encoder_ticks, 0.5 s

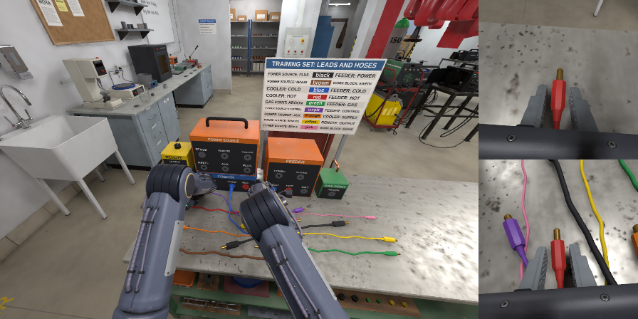R joints -42 76 -46 71 -17 67 119, 554 -178 16, -3 -71 -71, -100 3 0, 26. L joints -12 60 -22 76 -56 60 124, 582 352 16, 4 71 -71, 100 -5 0, 26. Torso joints 511. Base. Camera 61 10 690, 80 8 -59, 10 -100 0
1573,2918,1520,2857,1860,2805,3400,26,1908,2731,1796,2914,1408,2730,3457,26,511,0,0,2048

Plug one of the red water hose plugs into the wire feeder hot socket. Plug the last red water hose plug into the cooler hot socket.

1572,2918,1520,2856,1860,2806,3400,0,1909,2731,1796,2913,1409,2730,3456,0,511,0,0,2048
